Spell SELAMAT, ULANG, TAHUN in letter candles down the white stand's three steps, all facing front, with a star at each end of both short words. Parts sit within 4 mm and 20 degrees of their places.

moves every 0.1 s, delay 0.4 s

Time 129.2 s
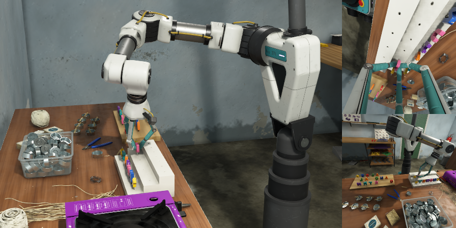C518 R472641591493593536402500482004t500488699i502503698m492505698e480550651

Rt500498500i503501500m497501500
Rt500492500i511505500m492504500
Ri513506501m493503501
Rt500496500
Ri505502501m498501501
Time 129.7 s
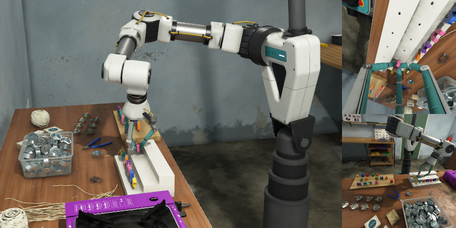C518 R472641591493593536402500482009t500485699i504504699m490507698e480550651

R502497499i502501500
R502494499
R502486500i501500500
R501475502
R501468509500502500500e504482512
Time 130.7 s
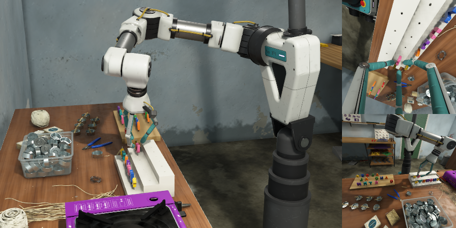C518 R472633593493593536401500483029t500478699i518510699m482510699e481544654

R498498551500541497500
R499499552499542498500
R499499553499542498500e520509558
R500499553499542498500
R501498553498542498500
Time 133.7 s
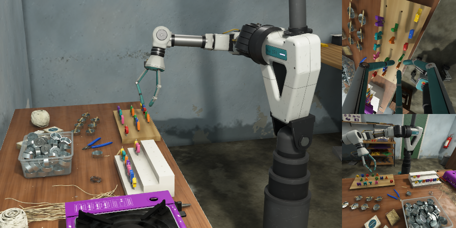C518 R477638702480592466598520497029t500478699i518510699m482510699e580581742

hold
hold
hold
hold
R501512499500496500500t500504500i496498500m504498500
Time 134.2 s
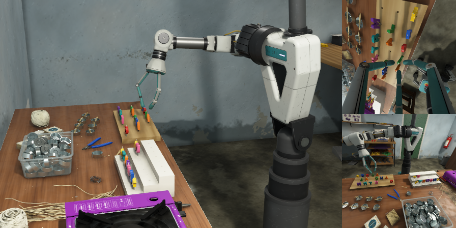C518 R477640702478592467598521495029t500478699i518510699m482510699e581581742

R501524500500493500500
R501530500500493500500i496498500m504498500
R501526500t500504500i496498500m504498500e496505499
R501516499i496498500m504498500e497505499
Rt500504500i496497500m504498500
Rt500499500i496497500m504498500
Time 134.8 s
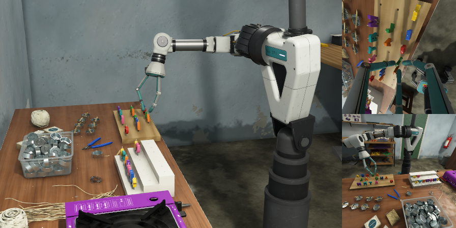C518 R477645702480592466598521500022t500482699i515508699m486508699e580581742

Ri496497500m504498500
Ri495497500m504497500
Ri495497500m504497500
Ri495497499m504497500
Rt500501500i497498499m502499499
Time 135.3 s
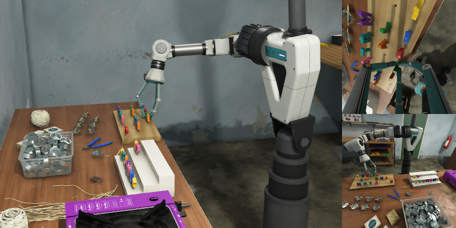C518 R477651702481592466598521502012t500484699i509505700m491505699e579582742

Rt500506498i492496496m506496496
Rt500510497i488493494m511494494
Rt500511496i486492493m513493494
Rt500510497
R501496500
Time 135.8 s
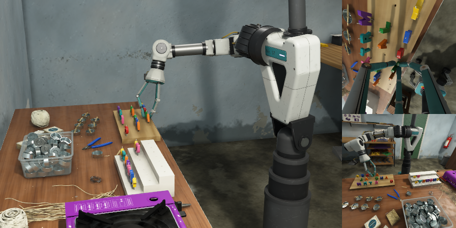C518 R477651702481592466598521502007t500483699i505503700m495503699e579582742

R501491500
R501481498
R501469494
R501460488500497500500e493496501
R501456480500491500500e484495501
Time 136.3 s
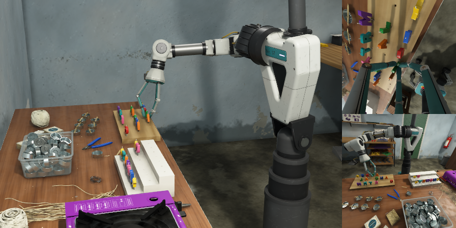C518 R477651702481592466598521502004t500485698i504503699m495502698e579582742

R500458472500483500500
R498463464500473500500
R497470458500466500500
R497477454500461500500
R497483451499459500500
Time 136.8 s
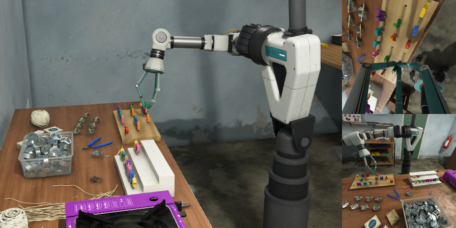C518 R477637697483592465597521507004t500485698i504503699m495502698e578580742

R497488448499458499500
R496492447499458499500
R496494445500458500500
R496496445500458500500
R496498444500458501500
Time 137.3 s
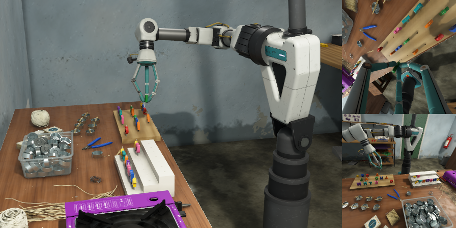C518 R477627679503592461581521555004t500485698i504503699m495502698e559573742

R496499443499458500500e436476465
R497499443499458500500e438475459
R497498443499458500500
R498498442500458501500
R499499441500458501500
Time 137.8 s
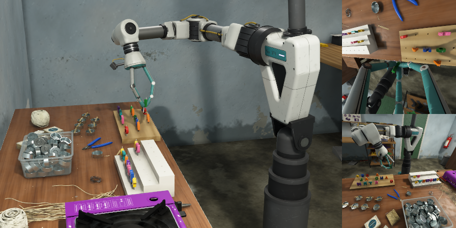C518 R476625654527592472528520594004t500485698i504503699m495502698e526561730

R499498440500458501500
R500499440500459500500e453488434
R500498440500459500500e458487430
R501499440500458500500
R502499440499458501500
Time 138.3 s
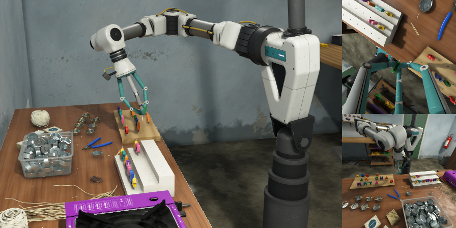C518 R475625634538592491474521594004t500485698i504503699m495502698e505553713

R502499439499458501500
R503499440499458500500
R504500440500458500500e485496424
R505504441500458501500e490497425
R506512447500459501500e495499433
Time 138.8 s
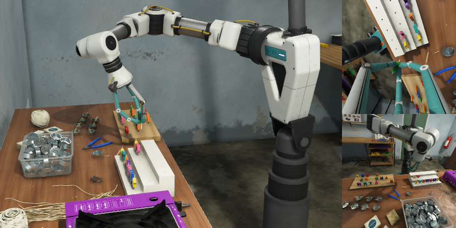C518 R474625610537592515424521561004t500485698i504503699m495502698e487547683

R506522457500461501500
R505528470500466500500
R504527484500474500500
R502521493500483500500
R502514498
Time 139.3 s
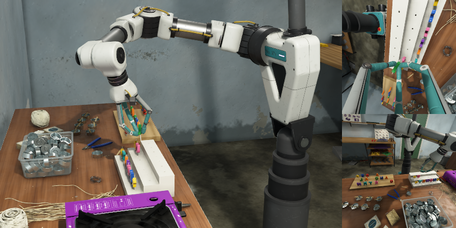C518 R475629585519592534402521501004t500485698i504503699m495502698e481546646

hold
R501503500
hold
hold
hold
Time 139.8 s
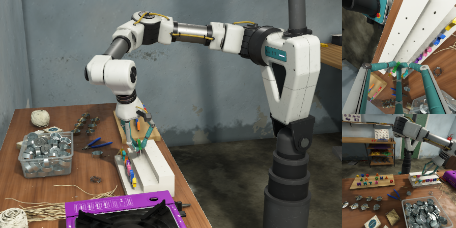C518 R475638581511592538405521476004t500485698i504503699m495502698e480549639

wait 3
R502500499500499502500
R502502499500497506500
R503504500501496509500
R503505500501497508500
R502506500501498505500
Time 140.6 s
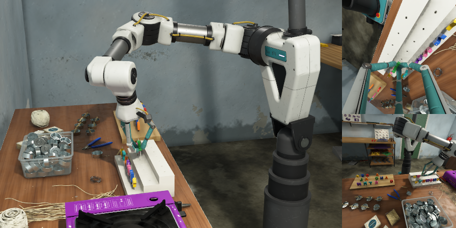C518 R475638581510592538405520476004t500485698i504503699m495502698e480550640

R501505500
R501505500
R502504499
R502504499
R501504499
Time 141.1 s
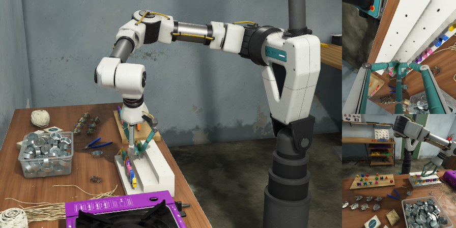C518 R474640582500592539405512473004t500485698i504503699m495502698e481548639

R501503500
R501502500
hold
hold
hold
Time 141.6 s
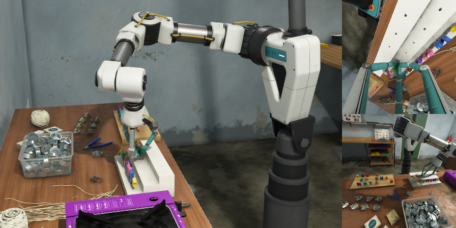C518 R475643582500592539405512472004t500485698i504503699m495502698e480550638

Rt500507498i490494496m509495496
Rt500502500i497498499m503498499
Rt500499500i501500500m499500500
Rt500499500i501501500m499501500
Rt500499500i501501500m498501500
Rt500498500i502501500m498501500
Rt500496500i503501500m497501500
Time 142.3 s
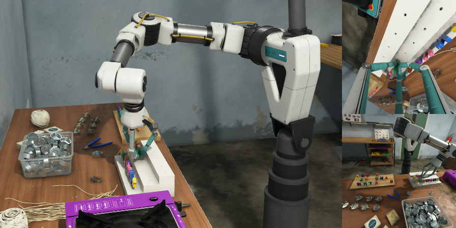C518 R474643582500592539405512472006t500484699i505503699m495503699e480550638

Ri504502500m496502500
Rt500499500i508504500m493504500
hold
R501498499
R501495499
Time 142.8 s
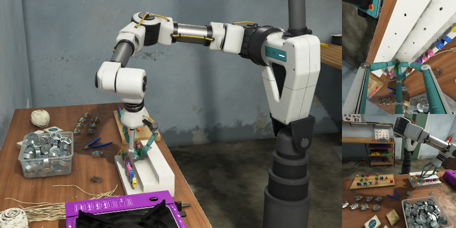C518 R474643582500592539405512472012t500481699i507505700m492504699e480550638

R501492499
R501488500t500501501
R502487500t500502501
R502490500m499501501
hold
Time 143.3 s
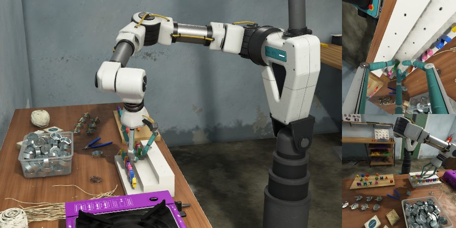C518 R474643582500592539405512472024t500480699i515509700m485508699e480550638

hold
hold
R501493499t500498500i502501500m498501500
R501488500t500497500i503502500
R501479503m498501500
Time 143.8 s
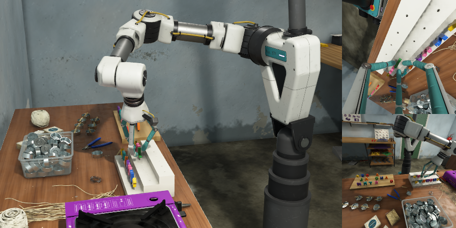C518 R475639582500592539405512472024t500482700i515509700m484509700e481548639

R500475508500501500500
R499477517500505500500
R498483526500511500500e501490528
R496490533500521501500
R495495536500529501500
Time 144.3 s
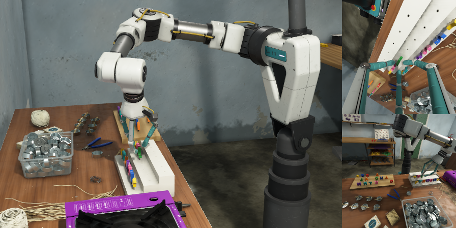C518 R474634583500592539405512473029t500479700i518511700m482510700e481545641

R495498538500535501500
R495499539500538501500
R495499540500540501500
R496499540500540501500
R496499540500540501500e510506549
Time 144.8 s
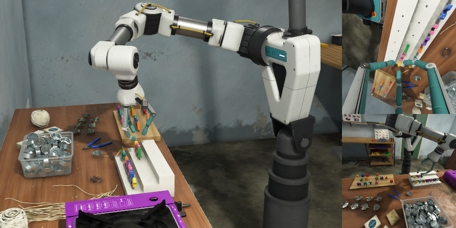C518 R473630596511592537401511503030t500479700i518511700m482510700e481543655

R497499540500540501500
R498498540501540502500
R498499539501540501500
R499499539501540501500
R499498539501540501500
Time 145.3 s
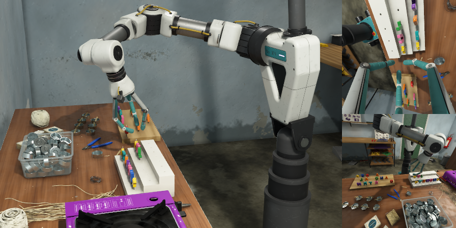C518 R472630611527593526416510553030t500479700i518511700m482510700e484546671

R500498540501540501500e527505549
R500498540501540501500e530505548
R501498539501540501500e533509548
R502499538502540500500e535512546
R502499538502540500500
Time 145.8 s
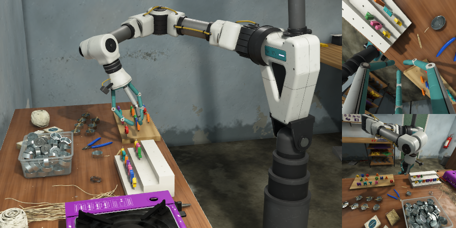C518 R471630628536593506465508593030t500479700i518511700m482510700e494549698

R502499538502540500500
R502498537502540500500
R503499536501540500500
R503499536501540500500
R503499536501540500500
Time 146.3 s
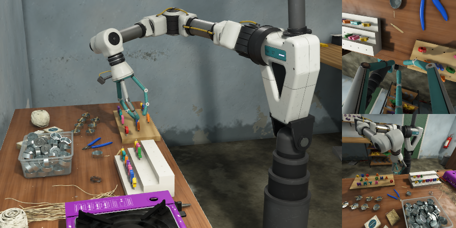C518 R471630642534593488517506598030t500479700i518511700m482510700e506552714

R503501535502540499500
R503504533502539499500
R503510529501538499500
R503516524501535499500
R503520515501528499500e527514510
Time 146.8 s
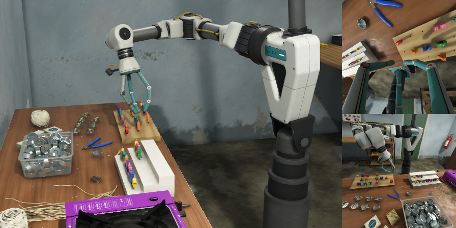C518 R471630658520594471574505567030t500479700i518511700m482510700e529561732

R503520507501520500500e518512506
R502516501501512500500
R501510499
hold
hold
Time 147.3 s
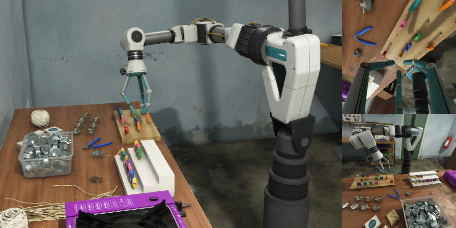C518 R471637667507594466596503527030t500479700i518511700m482510700e542567738

hold
hold
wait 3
R502511499500501500500t500506500i496497500m505497500
R503523499
R503527500t500506500i496497500m505497500
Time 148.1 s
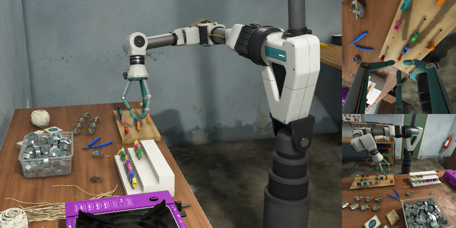C518 R471640667505594466598503522030t500479700i518511700m482510700e543568738

R502523500t500506500i495497500m505497500
R501514500t500502500m505497500
Ri495497500m505497500
Rt500500499i495497500m505497500
R502499499500501500500i495497500m501500499
Ri495497499
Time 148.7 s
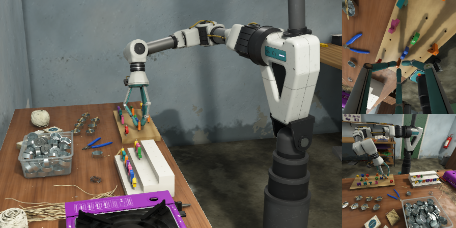C518 R471648667505594466598502521016t500486700i513507700m488507700e543568738

Rt500505498i497498498m505497498
Rt500510497i493496496m511493496
Rt500513496i489493495m514491495
Rt500513496i488492495
hold
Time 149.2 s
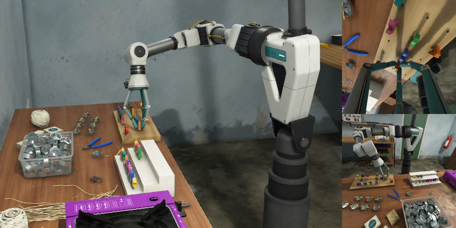C518 R471650667505594466598502520009t500484700i506504700m492505699e543568738

Rt500512496i489492495m511491495
hold
R501496500
R501491500
R501482498
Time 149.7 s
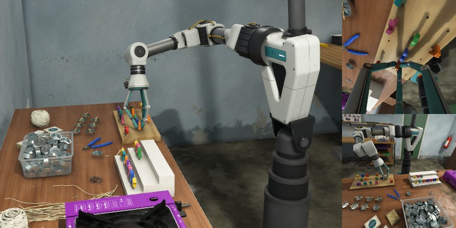C518 R471650667505594466598502520004t500486699i505503699m496504699e543568738

R502472495
R502465490500497500500i490491495m510490495
R502462484500492500500
R502464478500484500500
R501469472500475500500
R501474467500468500500
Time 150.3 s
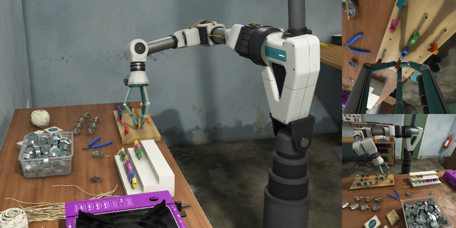C518 R471643666505594466598502520004t500486699i505503699m496504699e543568738

R501479463500463500500e454478477
R501483461500461500500e453476473
R501486459500460500500
R501490458500460500500i491490495m509489494
R501493456500461500500
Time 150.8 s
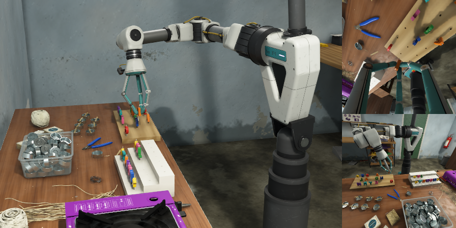C518 R472630656515594469587503549004t500486699i505503699m496503699e530562732

R502495455499461500500
R502497455499461500500e457485454
R503498455499460500500e460485451
R503498455500460501500
R503497454500460501500
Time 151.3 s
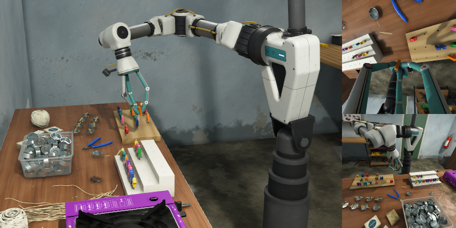C518 R473626641529594481550502586004t500486699i506502699m496503698e513554720

R504499454500460501500
R504499453500461500500m508489495
R505499453500461500500e475493442
R505498453500461500500e479493442
R506499453500460501500e483493443
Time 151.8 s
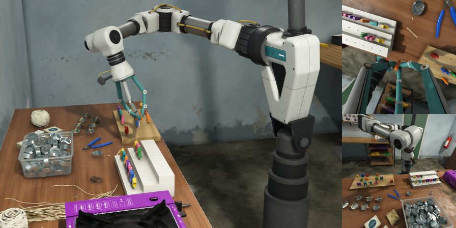C518 R474625624534594500494503600004t500486699i506502699m496503698e496547699

R506499453499460501500e486495443
R507499453499460500500e489496443
R507498454500460500500e492497443
R508499454500460500500i492491496m507490496e495497445
R508500454500460501500e498497448
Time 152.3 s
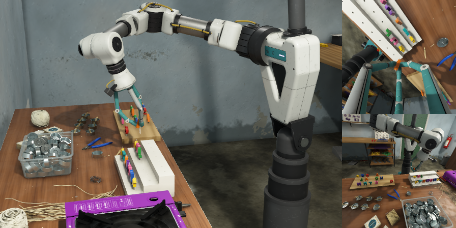C518 R474626605529594519440502580004t500485699i505502699m496502698e485544674

R509502454499460501500e500498449
R509508458500462500500e502500455
R508517464500464500500
R507523474500469500500
R505524485500475500500
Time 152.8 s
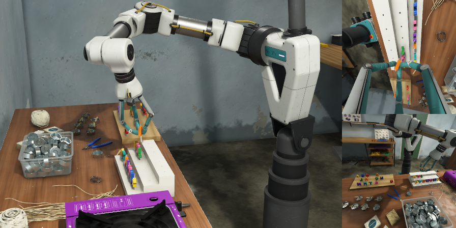C518 R476626586513594532405503532004t500486699i505502699m496503699e482542650

R504520494500484500500
R502513498499491500500
R501507500
R501503500
hold
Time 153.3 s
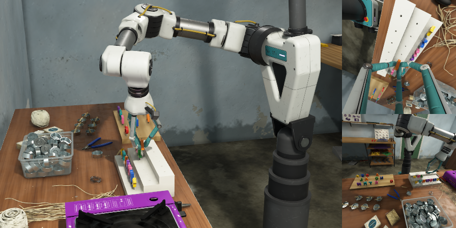C518 R477634572496594534402503480004t500486699i505502699m496503699e482544634

hold
hold
hold
hold
hold
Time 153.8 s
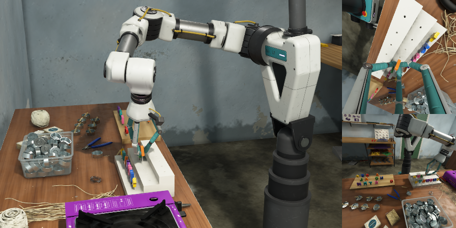C518 R477637572494594533403503475004t500486699i505502699m496503699e482545634

R501500500501500501500
R501502501502500503500
R501504501502500504500
R501505501
R501506500501500502500t501512496m506489496
R501506500
R501505499
R501504500
R501504500
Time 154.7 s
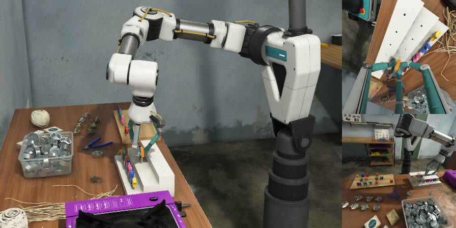C518 R477638573491593535403500475004t500486699i505502699m496503699e482545633

R501504500
R501504500
hold
hold
hold
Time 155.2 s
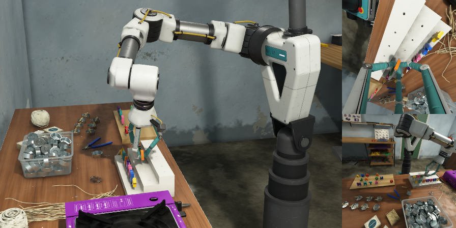C518 R477641573490593536403499475004t500485699i505502699m495502699e482547632

Rt501511497i494492497m506492497
Rt500505499i497497499m502496499
Rt500499500i501500500m499500500
Ri501501500m499500500
Rt500499500i502501500m499501500
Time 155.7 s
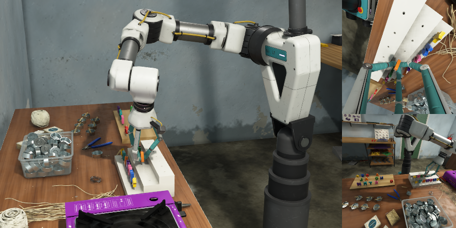C518 R477642573490593536403499475004t500485699i505502699m495502699e482547632

Rt500498500i502501500m498501500
Rt500496500i505502500m495502500
Rt500496499i508505500m491505500
Rt500498499
Rt500500499
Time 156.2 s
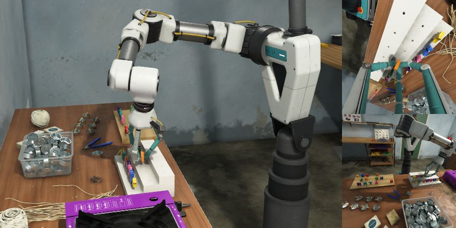C518 R477642573490593536403499475009t500482700i507503699m494503699e482547632

Rt500501500
R502497499
R502493499t500502501
R501489499
R501486500t500502500
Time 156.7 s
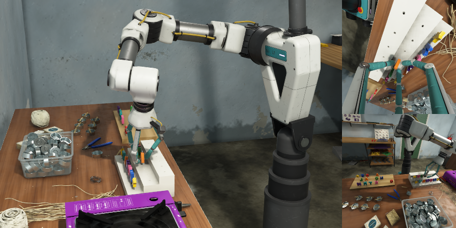C518 R477642573490593536403499475024t500479699i515508699m485508699e482547632

R501489500t500501500
hold
hold
hold
R501494499t500498500i502502500m498502500
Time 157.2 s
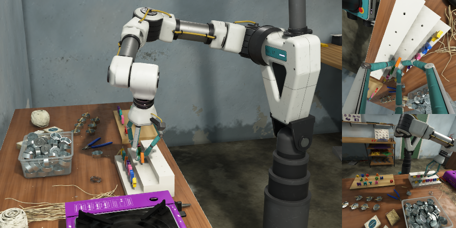C518 R477638573490593536403499475023t500482699i515508699m485508699e482545633

R501488500t500497500i503502500m497502500
R500478507
R500471515500501500500
R498472526500506500500
R496479534500512500500
R494487541500521500500e499495538
